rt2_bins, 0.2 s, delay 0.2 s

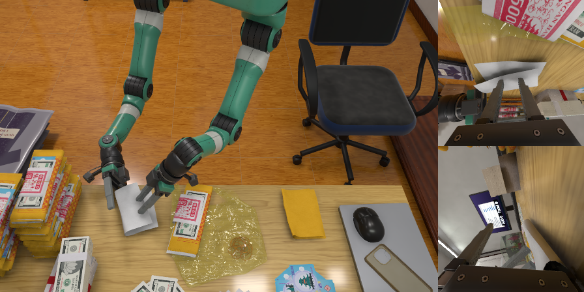R 576 72 55, 70 71 -2, -25 21 -94, 79. L 517 102 36, 43 -42 -80, 70 71 0, 32. Base. Camera 928 571 998, -57 -31 -76, -50 87 2

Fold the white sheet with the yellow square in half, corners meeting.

0 128 128 128 128 128 128 1 128 128 123 128 128 128 153 128 128 128
